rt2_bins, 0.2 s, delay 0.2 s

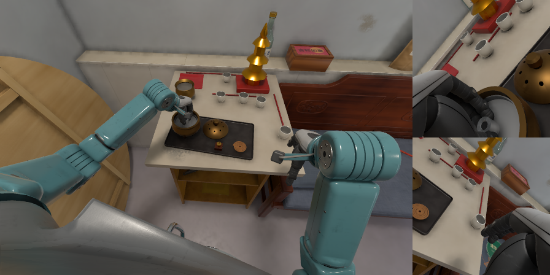R 397 -102 191, 0 0 -100, 100 0 0, 96, tips 15 -12 123, 21 106 124, 4 106 125. L 532 274 78, 0 0 -100, -100 0 0, 13, tips 15 -31 124, 24 -59 126, 6 -58 125. Base. Camera 104 26 588, 57 21 -79, 35 -94 0

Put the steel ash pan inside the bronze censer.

0 128 128 128 128 128 128 0 128 128 128 128 128 128 128 128 128 128 128 125 128 128 128 229 127 141 131 129 121 130 127 123 130 128 128 128
